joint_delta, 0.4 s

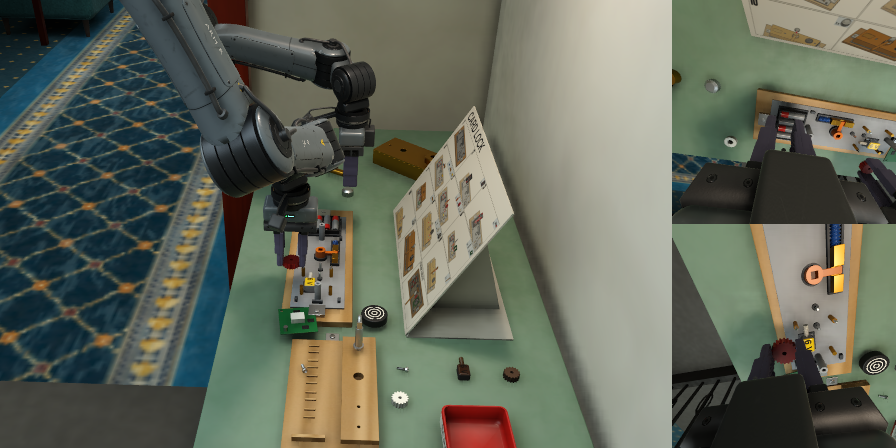R joints 27 14 -87 81 -55 -55 47, 223 -6 74, 0 0 -100, 100 0 0, 30. L joints -11 7 -3 96 -50 -82 54, 331 207 132, 0 0 -100, 0 -100 0, 23. Torso joints 741. Base. Camera 312 -1083 849, -1 84 -54, 100 2 2

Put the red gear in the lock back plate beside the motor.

R500480505482495497500497
